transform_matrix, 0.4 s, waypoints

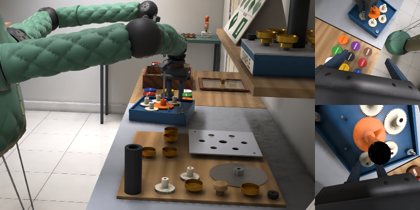R 687 386 69, 0 0 -100, -93 38 0, 38. L 571 606 200, 12 -47 -87, -97 -25 0, 110. Base. Camera 712 -1442 547, -5 96 -27, 100 6 3
right matrix: -0.380 -0.925 0.001 0.687 -0.925 0.380 0.000 0.386 -0.001 0.000 -1.000 0.069; gripper: 0.038
left matrix: 0.221 -0.968 0.122 0.571 -0.846 -0.253 -0.469 0.606 0.485 0.000 -0.875 0.200; gripper: 0.110
base: 0.000 0.000 0.000

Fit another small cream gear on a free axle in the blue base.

right matrix: -0.497 -0.866 -0.057 0.715 -0.860 0.500 -0.099 0.358 0.114 0.000 -0.993 0.115; gripper: 0.044
left matrix: 0.221 -0.968 0.123 0.571 -0.846 -0.253 -0.469 0.606 0.485 0.000 -0.875 0.200
